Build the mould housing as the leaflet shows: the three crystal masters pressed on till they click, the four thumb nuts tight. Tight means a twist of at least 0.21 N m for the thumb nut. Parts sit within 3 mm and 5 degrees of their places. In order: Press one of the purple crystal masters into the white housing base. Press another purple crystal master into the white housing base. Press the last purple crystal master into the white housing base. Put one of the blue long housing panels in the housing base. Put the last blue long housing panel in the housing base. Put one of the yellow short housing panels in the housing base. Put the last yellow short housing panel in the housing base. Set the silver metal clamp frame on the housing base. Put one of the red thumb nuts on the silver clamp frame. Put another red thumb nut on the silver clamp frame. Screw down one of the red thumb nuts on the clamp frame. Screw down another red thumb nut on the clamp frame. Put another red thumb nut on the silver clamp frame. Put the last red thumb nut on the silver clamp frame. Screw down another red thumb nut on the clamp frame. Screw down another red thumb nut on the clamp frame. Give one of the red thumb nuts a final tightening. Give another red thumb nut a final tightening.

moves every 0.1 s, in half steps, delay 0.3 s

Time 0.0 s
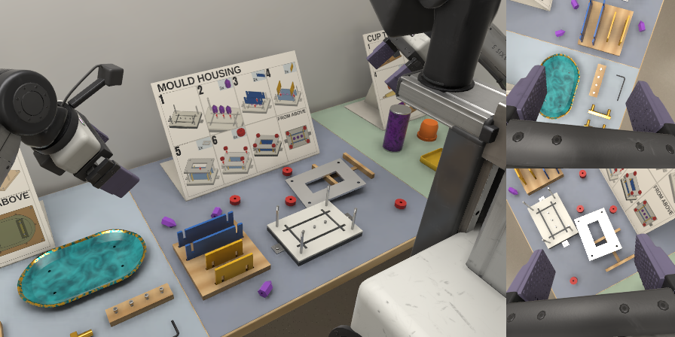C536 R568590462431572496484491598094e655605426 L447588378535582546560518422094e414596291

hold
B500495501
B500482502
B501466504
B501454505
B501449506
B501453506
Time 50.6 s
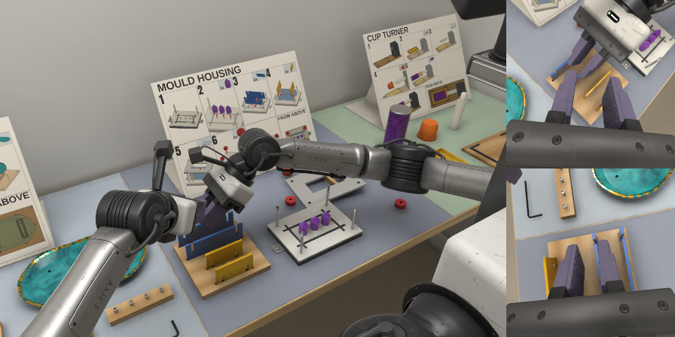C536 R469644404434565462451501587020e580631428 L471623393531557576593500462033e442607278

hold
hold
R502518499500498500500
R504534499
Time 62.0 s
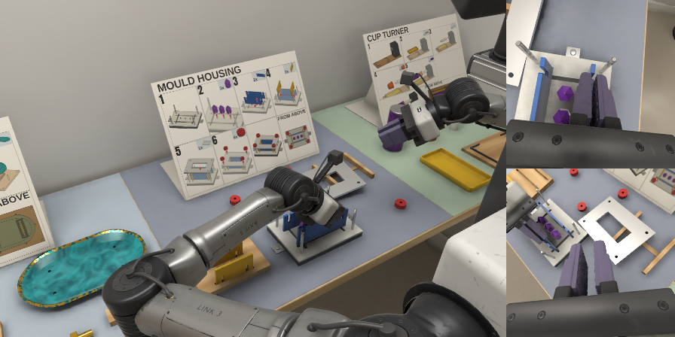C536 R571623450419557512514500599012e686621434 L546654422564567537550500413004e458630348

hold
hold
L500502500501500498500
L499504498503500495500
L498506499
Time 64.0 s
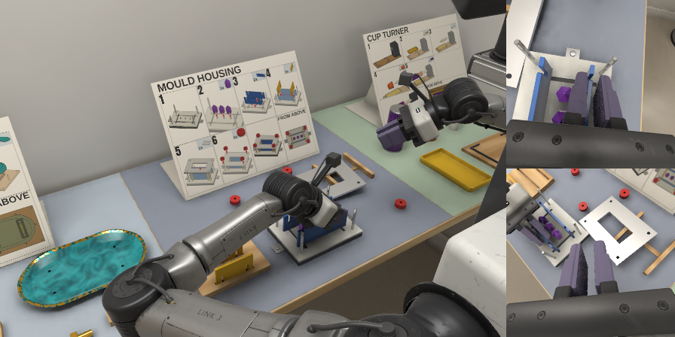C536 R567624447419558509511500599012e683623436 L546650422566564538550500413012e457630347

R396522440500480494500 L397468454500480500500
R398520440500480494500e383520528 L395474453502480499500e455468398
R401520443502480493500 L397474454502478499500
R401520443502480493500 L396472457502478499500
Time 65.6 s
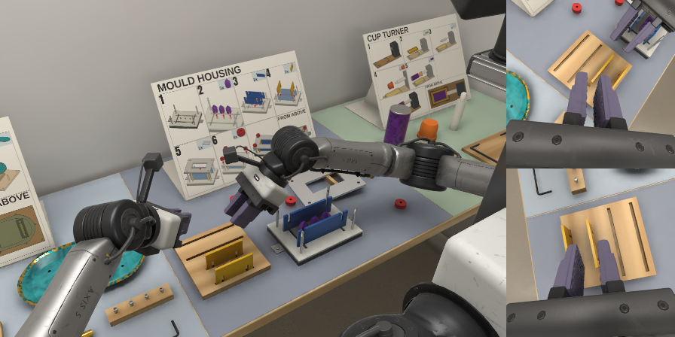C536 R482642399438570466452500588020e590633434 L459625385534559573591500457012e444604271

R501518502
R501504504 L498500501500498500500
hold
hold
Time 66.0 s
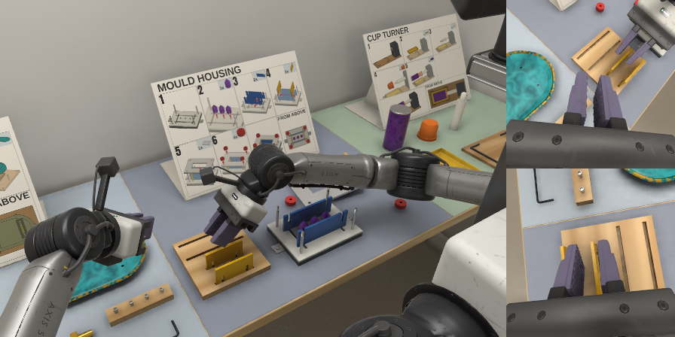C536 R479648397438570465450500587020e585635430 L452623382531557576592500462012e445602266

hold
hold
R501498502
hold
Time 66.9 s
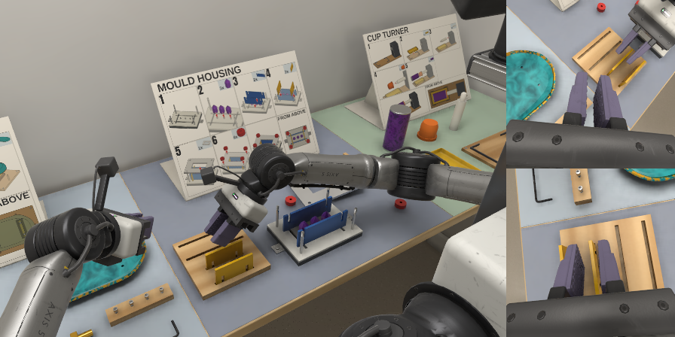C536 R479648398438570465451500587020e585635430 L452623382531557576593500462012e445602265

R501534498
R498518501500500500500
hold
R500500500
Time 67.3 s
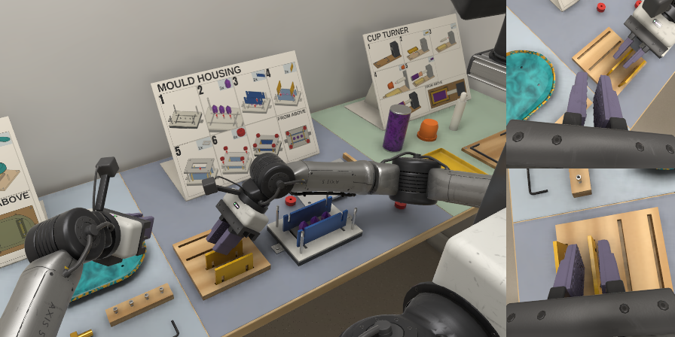C536 R480655397439571465450500587020e586638429 L452623382531557576593500462012e445602265

R502500499500500500480
hold
R500500500
hold
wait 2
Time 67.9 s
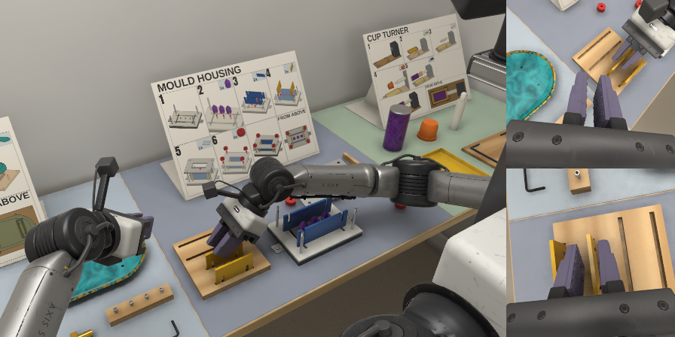C536 R480656397439571465450500587020e587638429 L452623382531557576593500462012e445602265

hold
hold
hold
hold
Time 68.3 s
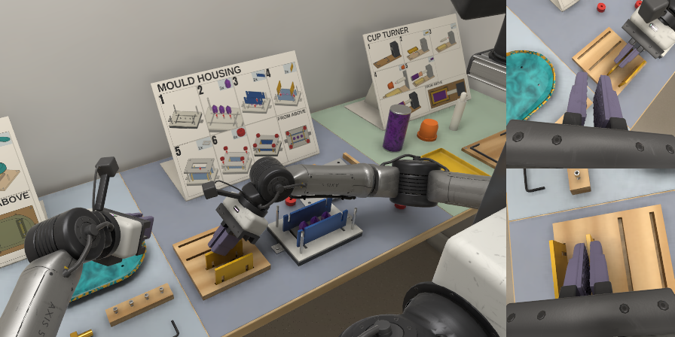C536 R480656397439571465450500587004e587638429 L452623382531557576593500462012e445602265

R500472500 L525510508497512503500
R501440502 L552524516493524506508
R510410508499508498500 L579536525490536509500e482520552
R525400516500518494500 L598546528488544509500e481526569
R557420535502540485500 L609550530488550509500e481532586
R588452554503562479500 L611552529490552509500
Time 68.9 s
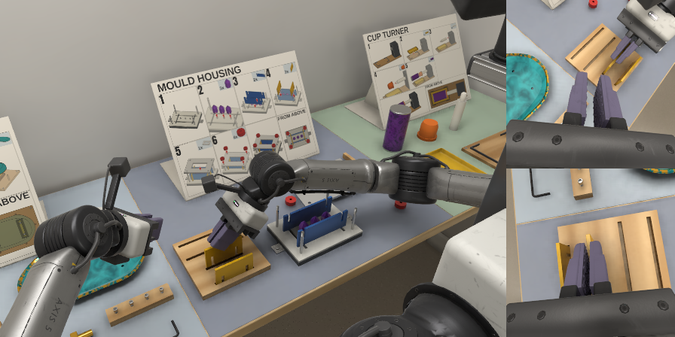C536 R480647397439571465451500587004e586633432 L459626384538561570588501452012e443604272

R607482563503576479500 L604550527491548506500
R612498564502580483500 L588552523493542504500
R610506565503582489500 L555552515496528501500
R610508565507582494500 L526548506498514501500
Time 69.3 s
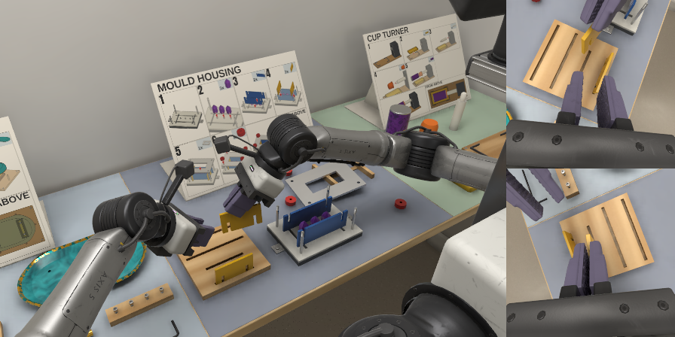C536 R494632406439578488484502599004e596624441 L482637390555569547564502423020e440612291

R612508564508582500500 L506530500
R611508562510582506500e567498518
R609510561512580513500e572472523
R599516557512570515500e572456523
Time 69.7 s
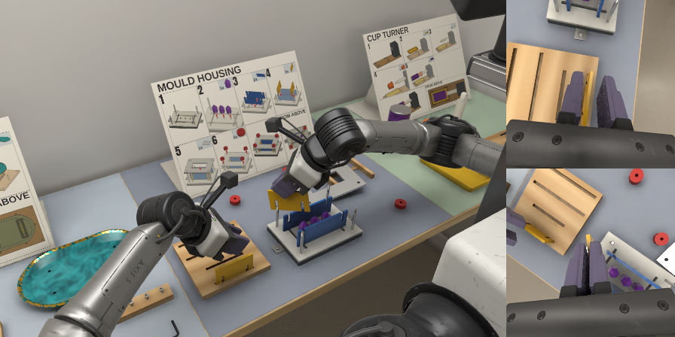C536 R521633421449581530550499587004e611623446 L492648393561571535549500413020e441618298

R568530540509548510500e550460516
R536540520505524505500e529480507
R512528507502510501500e509492502
hold
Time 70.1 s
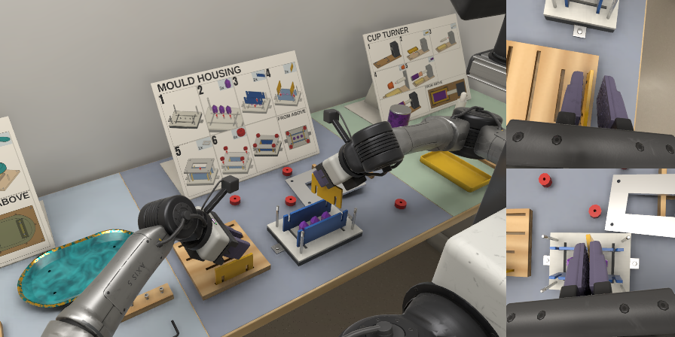C536 R540636432462573557583500555004e625616450 L492648393561571535550500413020e441617298

R500502500 L500500500
hold
hold
R500504500
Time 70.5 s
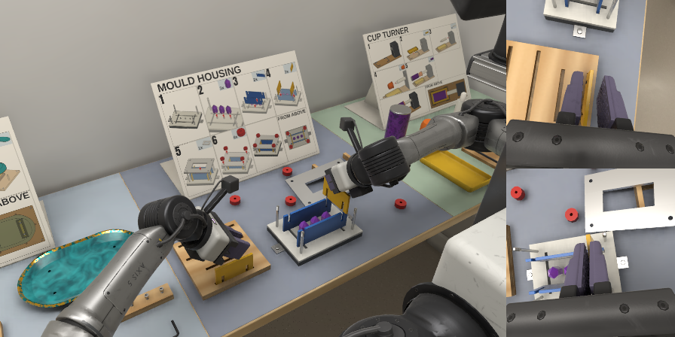C536 R542640433466572560587500549004e626615451 L492648393561571535550500413020e441617298

R500508500499498498500
R500514500
R500518500
R500522500
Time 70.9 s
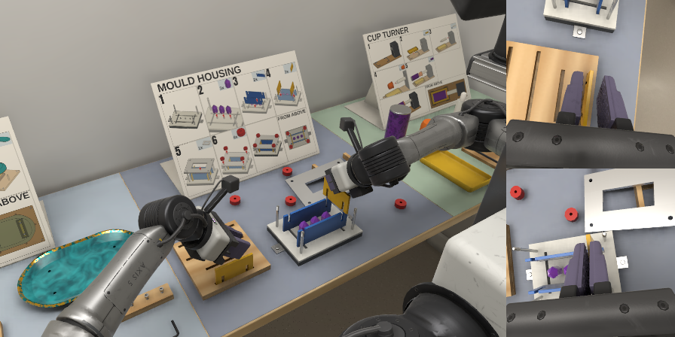C536 R542641433466572560587500550004e626616451 L492648393561571535550500413020e441617298

R502522499
R500520500
R500516500
R500516500
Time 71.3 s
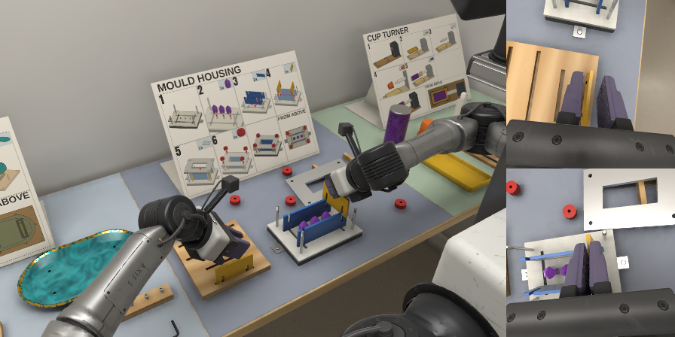C536 R542645433466572560587500550004e627618450 L492648393561571535550500413020e441617298

R500516500
R500516500
R500516500
R500514500
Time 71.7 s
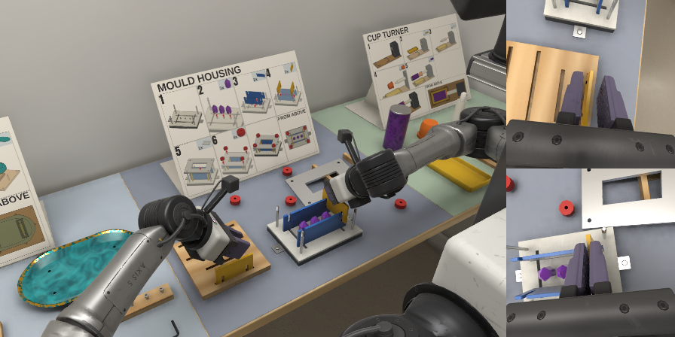C536 R542649433466572560587500550004e627620450 L492648393561571535550500413020e441617298

R500512500
R500508500
R500508500
R501506502
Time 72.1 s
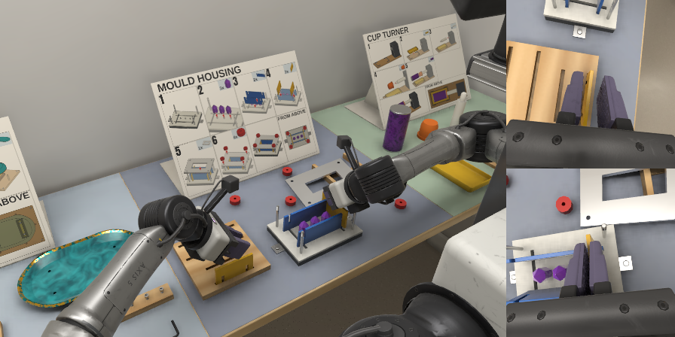C536 R542652433466572560587500550004e627622449 L492648393561571535550500413020e441617298

R499504502
hold
hold
hold
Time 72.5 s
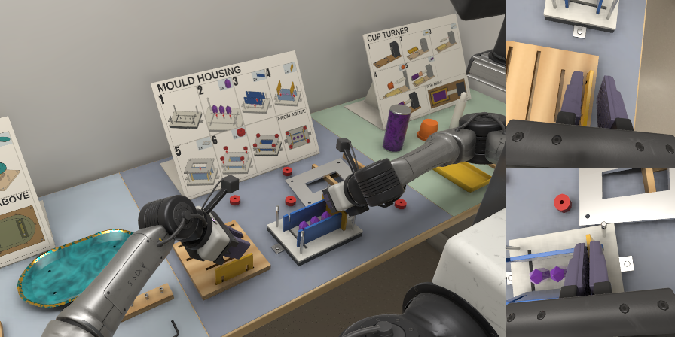C536 R542653434466572560587500550004e628623449 L492648393561571535550500413020e441617298

R500502500501500502500 L502518499
R502504499502500501500 L503534497
R502504499502500501500 L503538497
R499504498502500501500 L502532499
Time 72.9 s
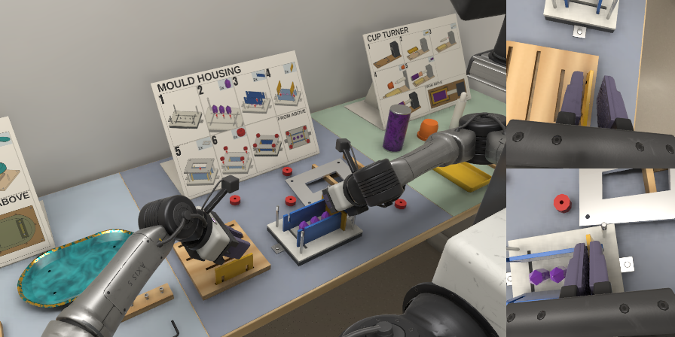C536 R542654434466572560587500550004e628623449 L492649393561571535550500413020e441618298

L502520499
R500502500
hold
R500502500500500500510 L500500500500500500480
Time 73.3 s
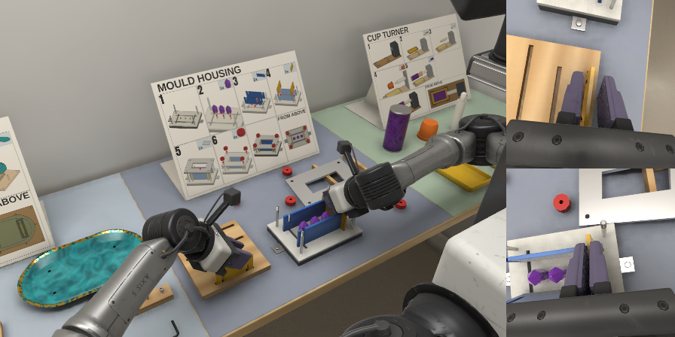C536 R542654434465571561587500550004e628624449 L493656392561571535550500413020e441620298

R500502500500500500508
hold
hold
hold
hold
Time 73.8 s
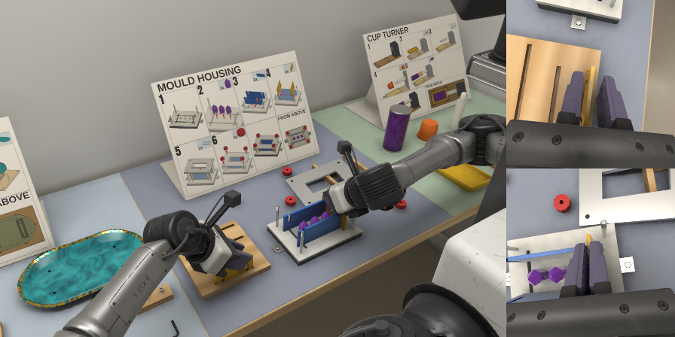C536 R542654433465571561587500550011e628624449 L493656392561571535550500413020e441621298

hold
hold
hold
hold
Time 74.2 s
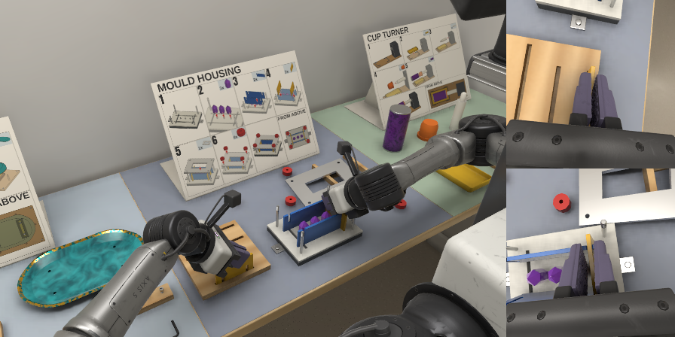C536 R542655434465571561587500550012e628624449 L493656392561571535550500413004e441621298

R500470500 L503476503498496501500
R501444502499496498507 L509454510495486503500
R499444513494476493500e526450512 L521456526489466507500
R501458527490454486515 L533472539484446510500
R503476534490440484500 L543480545485436512500
R503494534490432486500 L543480547488432511500e510514578
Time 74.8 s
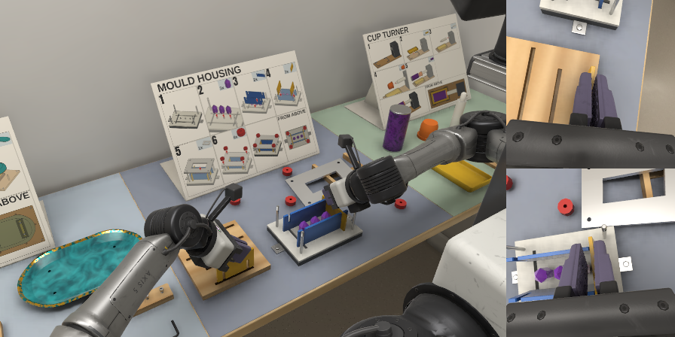C536 R542646434462573557583499556012e630618450 L495649395555574539560498420004e441618300

R503504534491426490523 L541478545492428508500e517524591
R501506535493420496500 L541476545498424507500
R503508536494420500500e552478495 L541476547502424506500
R503506536497426505500e540480496 L539476546505430505500
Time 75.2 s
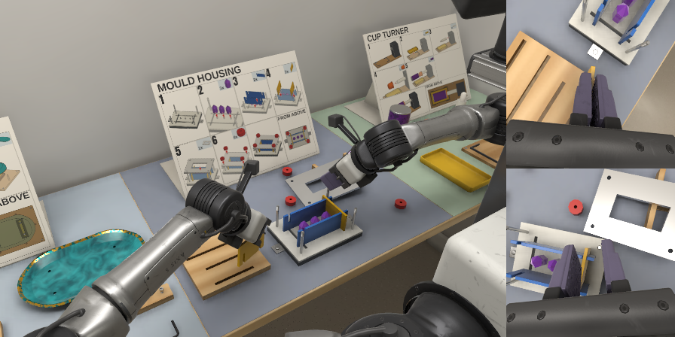C536 R543643440451580534553496585031e644610451 L503645403530581550588498452004e442619317

R503506534499432511500 L536478542509432504500
R502522532498434515500 L537480540513432503500
R504542530498436517500 L539482539519432503500e564488610
R504556522499454513500 L533496533517446504500e549468586
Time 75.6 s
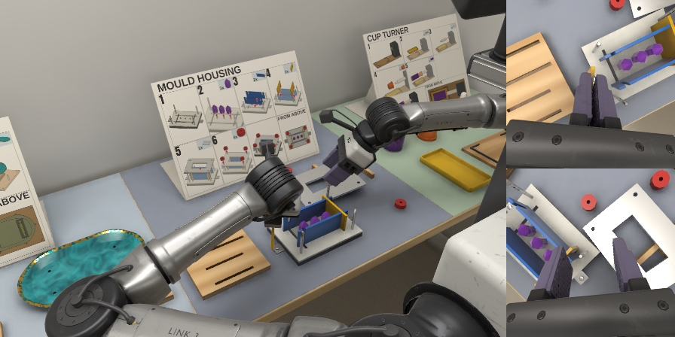C536 R543644448440580500499499600049e653608450 L511640413497581559600502504004e451621340

R502558508502480506500 L520516520511466501500e530472550
R498542499 L508522506504484499500e514488521
R499520496
L500502500500500500500
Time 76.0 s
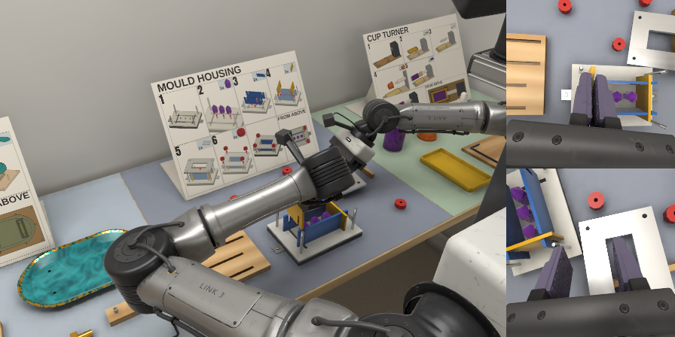C536 R544654454438574475462499592049e653616449 L519638421468573561589500545004e461617358

hold
hold
L501504498
L501508498e501490502
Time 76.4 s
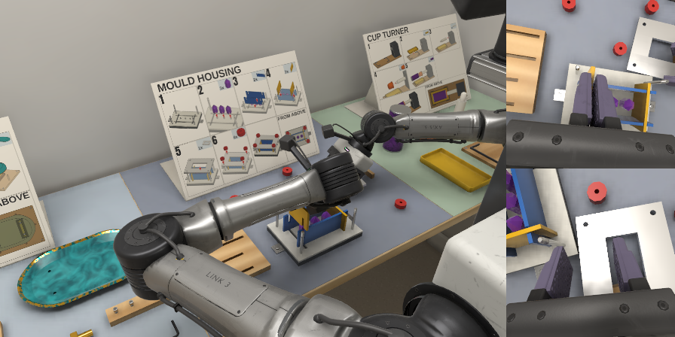C536 R544658453438574476462498592049e653617449 L519640421466572560587500549004e461617359

L501512498e499482502
L500516500e501486502
L500520500e500496500
L500522500
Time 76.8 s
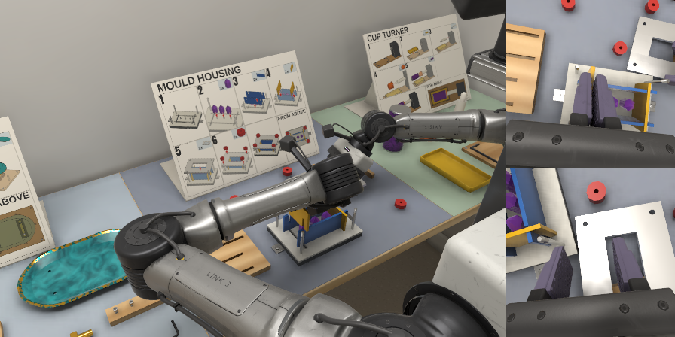C536 R544657453438574476462498592049e653617449 L519641421466572560587500549004e461615359

L500520500
L500518500
L500516500
L500516500
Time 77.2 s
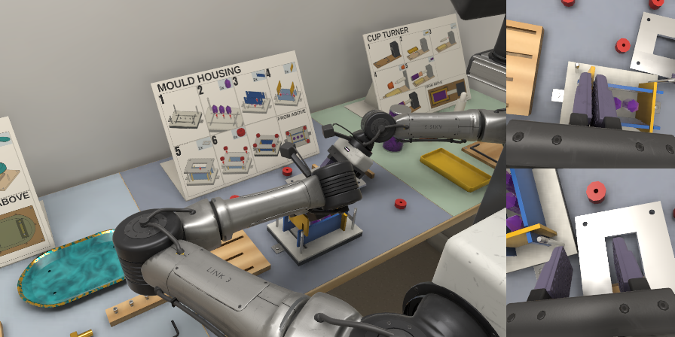C536 R544658453438574476462498592049e653617449 L519646421466572560587500549004e461616359

L500516500500498500500
L500516500
L502514499
L500512500
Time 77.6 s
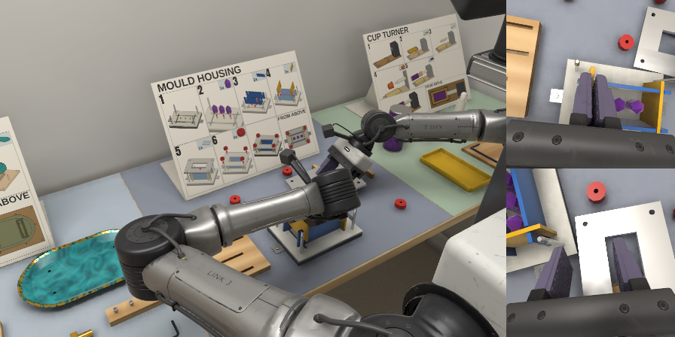C536 R544657453438574476462498592049e653617449 L519649421466572560587500549004e461618358

L500510500
L500508500
L500506500
L499504502
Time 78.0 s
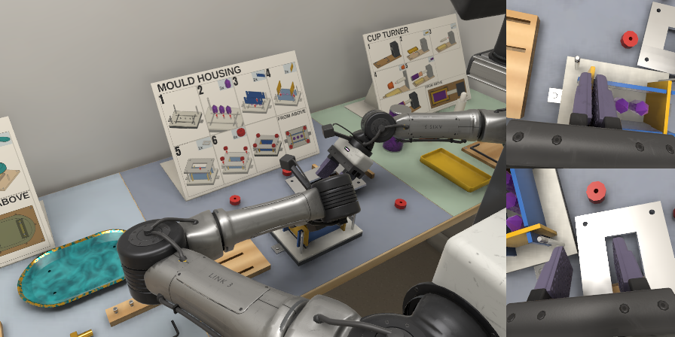C536 R544657453438574476462498592049e653617449 L520652421465572560587500550004e462620358

hold
L499500502
hold
hold
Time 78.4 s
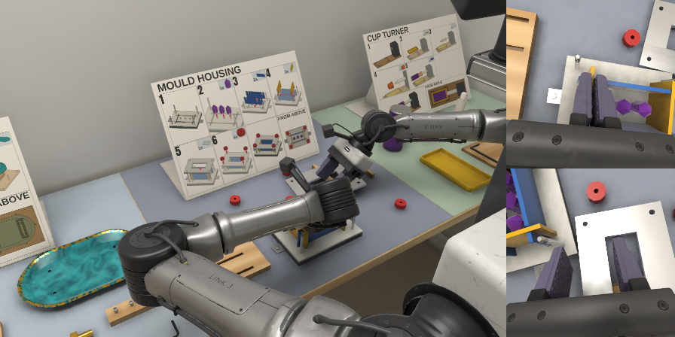C536 R544657453438574476462498592049e653617449 L519653421466572560587500550004e462620358

R498514501498500501500 L498502501502500501500
R500530500 L500504500503500503500
R500536500 L500504500
R500532500500498500500 L500504500502500501500
R501518502
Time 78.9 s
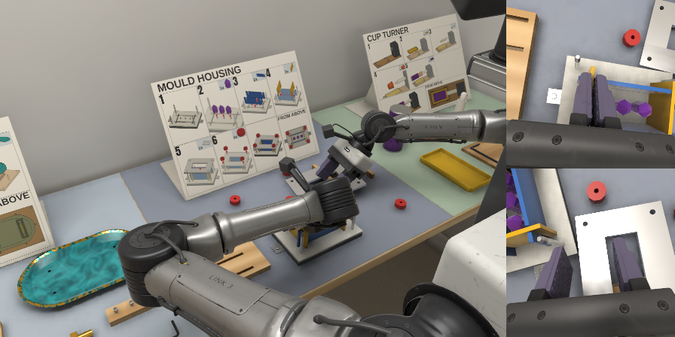C536 R544660453437574475462499592049e652619449 L519654421465572560587500550004e462620358

R501508502
hold
R500500500500500500460 L500502500500500500510
R500498500500500500460 L500502500500500500508
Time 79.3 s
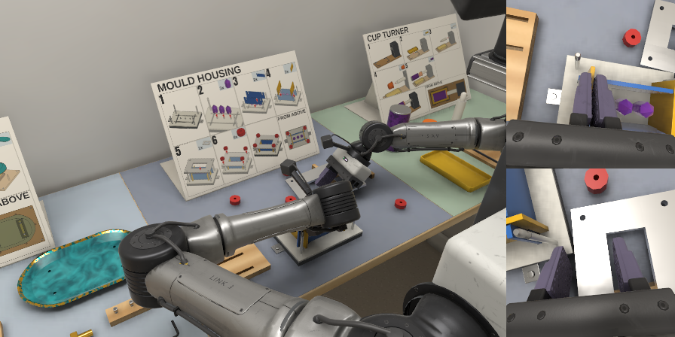C536 R544665453438574474461499592049e652621448 L520654421465571561587500550004e462621358

R500498500500500500460
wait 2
R500500500500500500460
R500500500500500500490
R500500500500500500490
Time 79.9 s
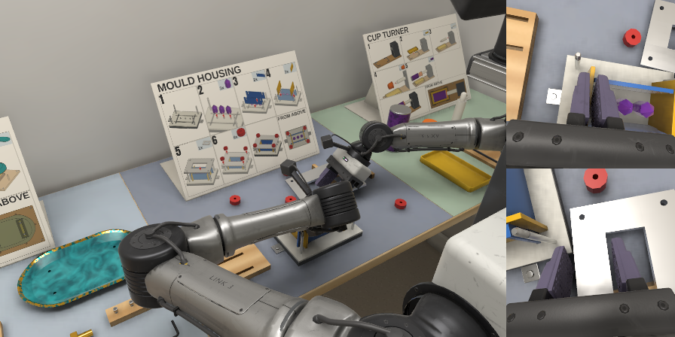C536 R544665453438574474461499592039e652621448 L520655421465571561587500550012e462621358

R500500500500500500490
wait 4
R500474500 L498474501
R499444498 L493446498500506500500
R497410495501500502500 L469430485501528498500
R493396481499498502500 L441430470503554497500e417440385
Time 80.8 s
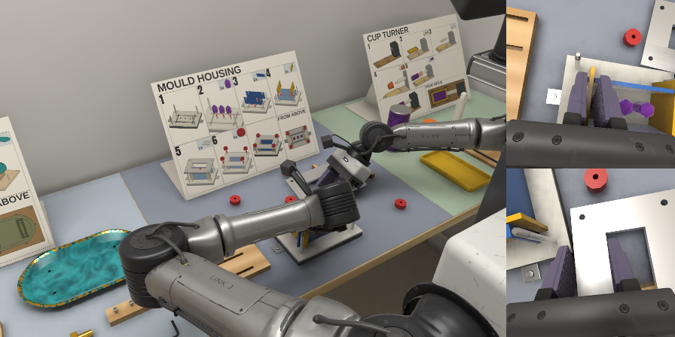C536 R544663453438574474461499592039e652621448 L520653420465571561587500550012e462620358

R483412442497494505500 L421432457506568498500e401438333
R473442406496492507500 L417436451510574497500e420448312
R473474387494490508500 L421438452514574498500e442456308
R472492385494490510500 L428440455518568499500e468454330
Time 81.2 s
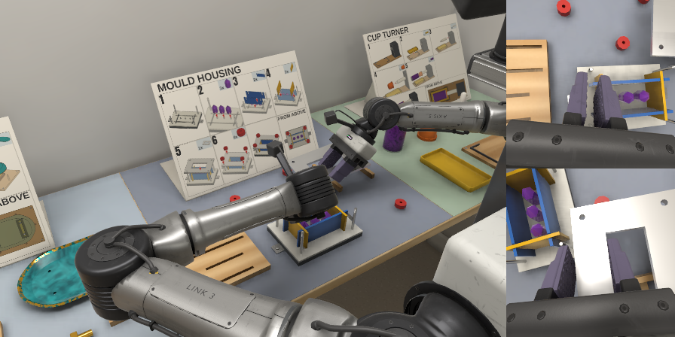C536 R543644448437572473460499591039e653613450 L509638415488570571598498519012e447609337

R473504389496490509500 L440448466520554499500e487464371
R475506395496490509500 L454460475518538497500e496480412
R482516422496492507500 L474478488510520499500e503490456
R490528453 L491492496
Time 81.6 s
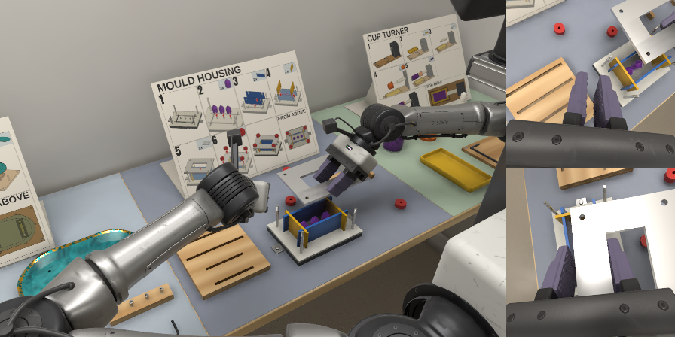C536 R536641420434567465453500588039e648613450 L493625405527560575595499467012e439599302

R497520482
L501500502
R501500502
hold
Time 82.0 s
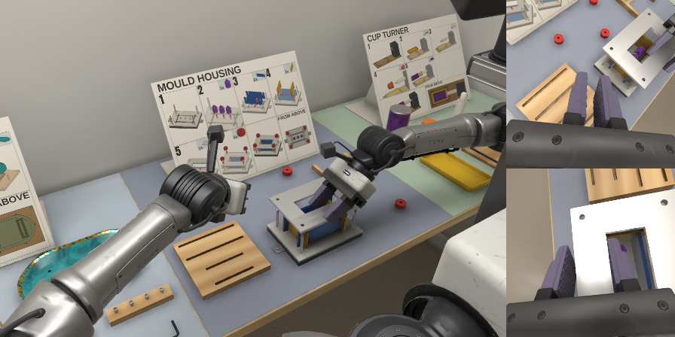C536 R533645411434564462450500587039e643617450 L491623404531558576593500462012e439598297

R500500500
R500502500501498502500
R500506500
R500508500
R500508500
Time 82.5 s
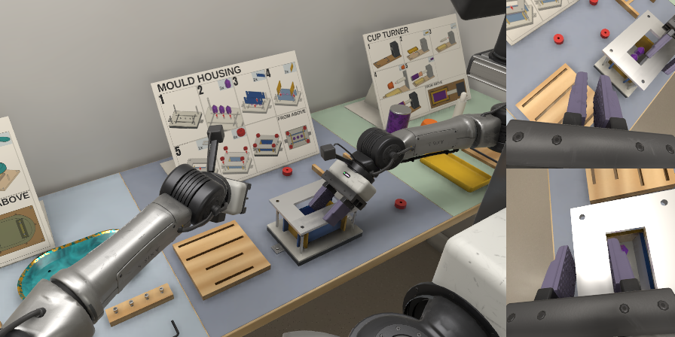C536 R534646411434564462450500587039e643618450 L491623404531558576593500462012e439598297

R501508502
R501508502
R500506500
hold
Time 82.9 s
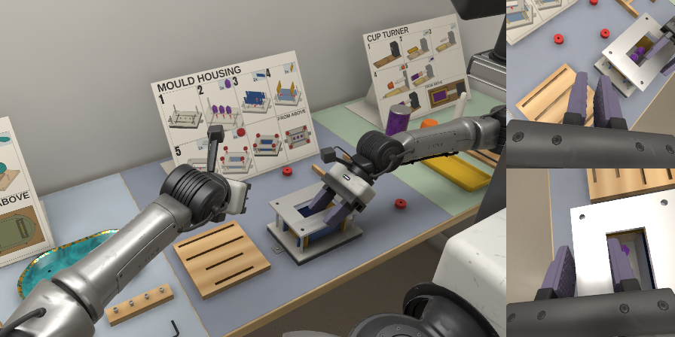C536 R534648411434564461450500586039e643619450 L491623404531558576593500462012e439598297

R500500500
hold
hold
R501500502
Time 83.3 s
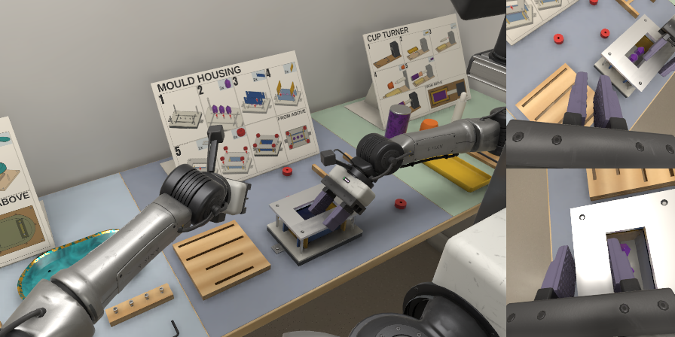C536 R534649411434564461450500586039e643619450 L491623404531558576593500462012e439598297

R501504502
R501506502
R500508500
R500508500
R500508500
R500506500
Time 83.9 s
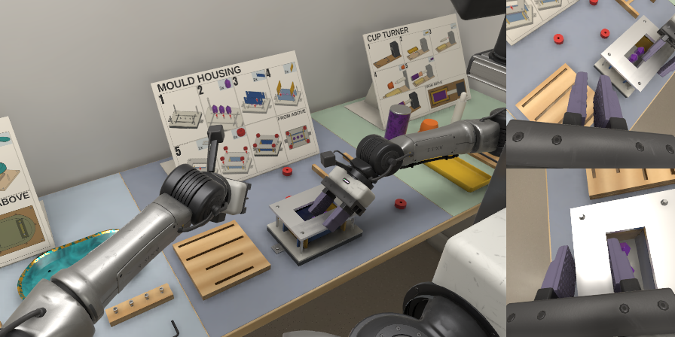C536 R534650411434564461450500586039e644620450 L491623404531558576593500462012e439598297

R500506500
hold
hold
R500498500
